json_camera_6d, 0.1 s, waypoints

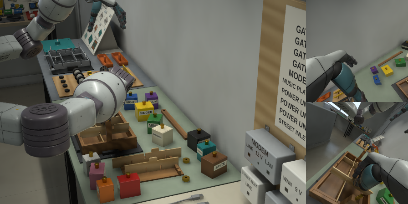R -178 73 1734, -2 87 49, -33 -46 82, 0, tips 21 48 153, 33 69 154, 9 68 155. L -198 -324 1946, 2 92 40, -95 15 -29, 119, tips 22 14 152, 34 -129 154, 9 -130 154. Base. Camera 1708, -2 -92 -40
{"right": {"position": [-0.178, 0.073, 1.734], "rotation": [-0.943, 0.143, -0.301, -0.332, -0.465, 0.821], "gripper": 0.000, "thumb": [0.021, 0.048, 0.153], "index": [0.033, 0.069, 0.154], "middle": [0.009, 0.068, 0.155]}, "left": {"position": [-0.198, -0.324, 1.946], "rotation": [0.322, 0.372, -0.871, -0.946, 0.146, -0.288], "gripper": 0.119, "thumb": [0.022, 0.014, 0.152], "index": [0.034, -0.129, 0.154], "middle": [0.009, -0.130, 0.154]}, "base": [0.000, 0.000, 0.000]}

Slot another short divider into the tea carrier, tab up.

{"right": {"position": [-0.179, 0.080, 1.737], "rotation": [-0.943, 0.143, -0.301, -0.332, -0.465, 0.821], "gripper": 0.000, "thumb": [0.022, 0.059, 0.149], "index": [0.033, 0.065, 0.153], "middle": [0.008, 0.063, 0.152]}, "left": {"position": [-0.199, -0.325, 1.946], "rotation": [0.323, 0.372, -0.871, -0.946, 0.146, -0.288], "gripper": 0.119, "thumb": [0.022, 0.014, 0.152], "index": [0.033, -0.130, 0.154], "middle": [0.009, -0.130, 0.154]}, "base": [0.000, 0.000, 0.000]}
